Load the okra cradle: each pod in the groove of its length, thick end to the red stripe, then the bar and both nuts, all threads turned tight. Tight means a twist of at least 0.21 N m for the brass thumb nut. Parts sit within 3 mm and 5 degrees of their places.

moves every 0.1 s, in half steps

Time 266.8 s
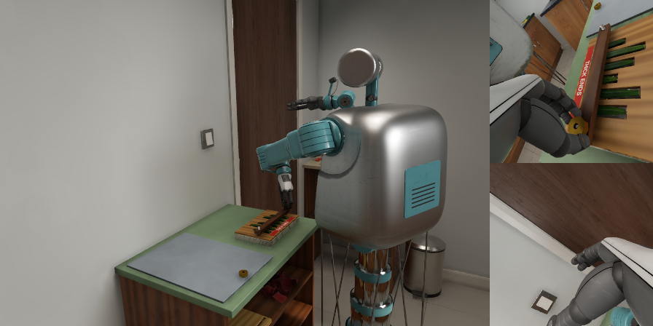C513 R550530635401503483485523596096t515488623i521606624m504606625e618594623 L537638614500600499477500597027t515474625i524433625m506432625e519574574

L500502500503428500500t500503500i500497500
L497500500501406499500
L499502499500394497500
L499500499500390500500i500499500e424524429
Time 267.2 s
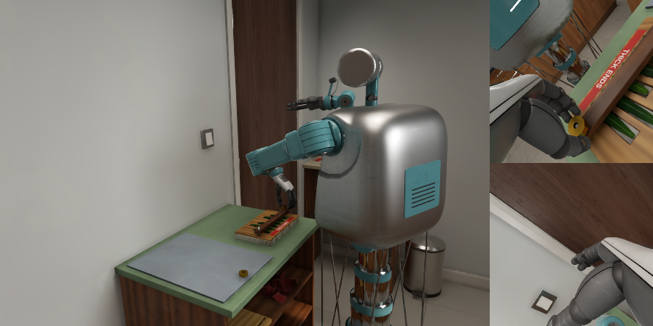C513 R550530635401503483485523596096t515488623i521606624m504606625e618594623 L537639614500600500424499565032t515477625i524430625m506430625e508577566

L500500500500390500500m501499500
L500500500501390499500
L499502499501392499500e437518408
L499500499501392499500
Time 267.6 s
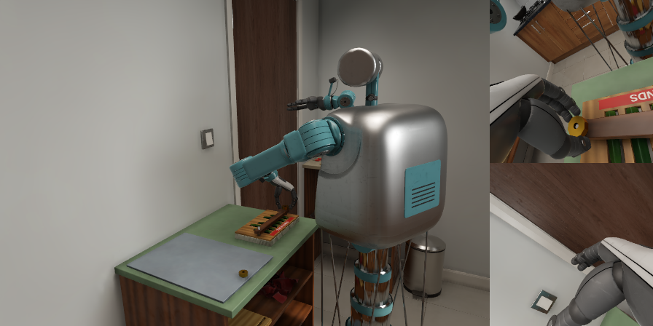C513 R550530635401503483485523596096t515488623i521606624m504606625e618594622 L537639614499600500400499491033t515477625i524429625m507429626e493581548

L500500500501392499500
L503500500501394499500e479526426
L504500499501396499500e510562430
L503500500501394499500e534582440
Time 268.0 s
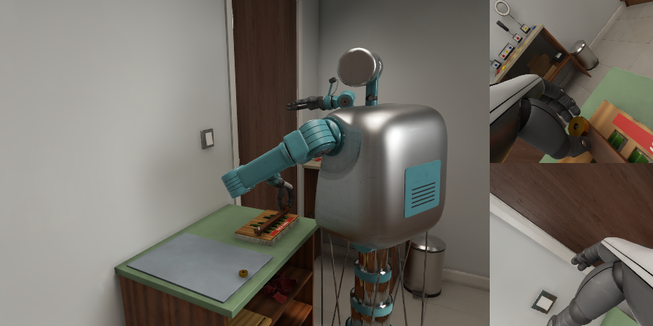C513 R550530635401503483485523596096t515488623i521606624m504606625e618594622 L537638613499600499434499425033t515477625i524429625m507429626e489588533

L497500500501390499500
L499500501503388500500
L501500501501388501500
L500500500500392500500
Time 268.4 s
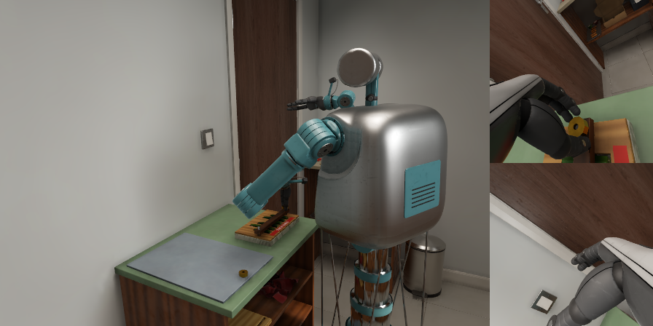C513 R550530635401503483485523596096t515488623i521606624m504606625e618594623 L537638614500600500507500400033t515477625i524429625m507429626e500602528

L500500500500408500500
L500502500499430501500
L500502500499460501500
L501502499499484501500
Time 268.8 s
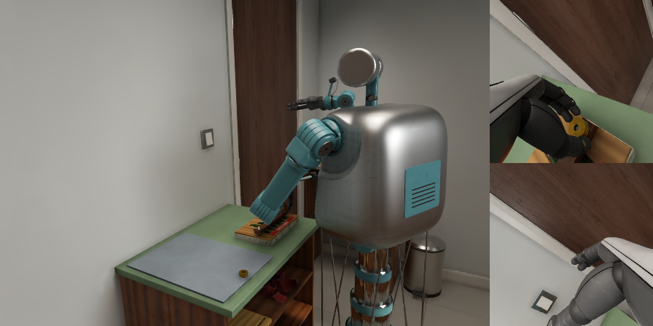C513 R550530635401503483485523596096t515488623i521606624m504606625e618594623 L537638614500600501556500417033t515477625i524429625m507429626e512609533

hold
hold
hold
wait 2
L500502500
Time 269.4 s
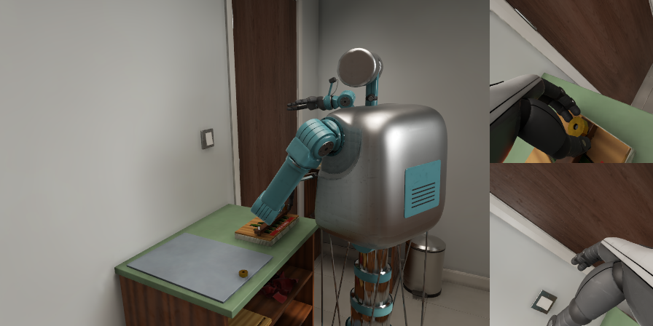C513 R550530635401503483485523596096t515488623i521606624m504606625e618594622 L537638614500600500557500418033t515477625i524429625m507429626e513609534

hold
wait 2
L497500500t500493500i500505500m500506500
L497500500500502500500
Lt500493500i500506500m500506500
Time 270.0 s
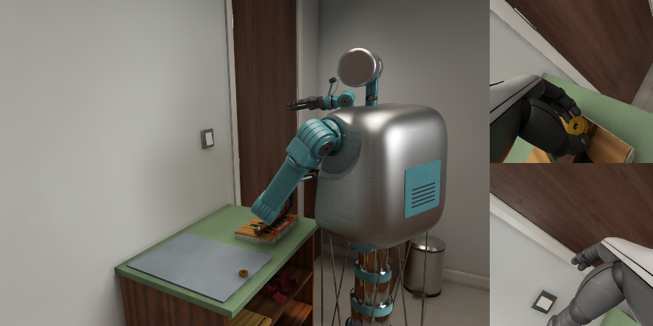C513 R550530635401503483485523596096t515488623i521606624m504606625e618594622 L537639613500600500556500417027t515474625i524433626m507433626e512609533

L499500501500502500500t500499499i500506500m500506500
L499500501500504500500t500496499i500501500m500501500
L499500501500506500500t500491498i499502499m500502499
L500500500500508500500t501485497i499503499m499503498
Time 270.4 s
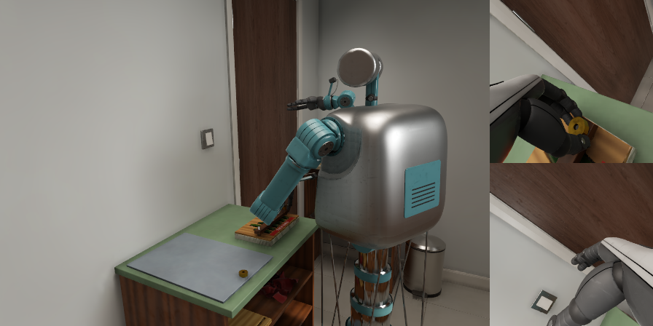C513 R550530635401503483485523596096t515488623i521606624m504606625e618594623 L537639614500600500554500416024t515474625i524435626m507435626e512609533

L500500500500514500500t501484496i499505499m499505498
L499500501500532500500i499506498
L499500501500552500500m500505498
L499500501500580500500e433458476
